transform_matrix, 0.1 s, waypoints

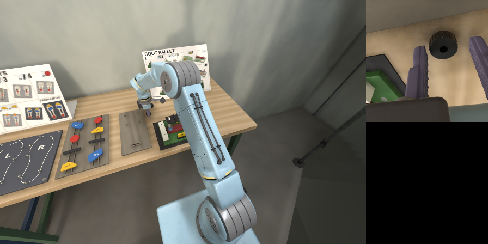R 642 146 890, 0 -1 -100, 100 0 0, 41. Camera 15 158 1448, 65 -23 -73, -34 -94 0
matrix: -0.002 1.000 -0.002 0.642 1.000 0.002 -0.006 0.146 -0.006 -0.002 -1.000 0.890; gripper: 0.041

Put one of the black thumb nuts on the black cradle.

matrix: 0.003 1.000 0.003 0.643 1.000 -0.004 0.007 0.146 0.007 0.003 -1.000 0.885
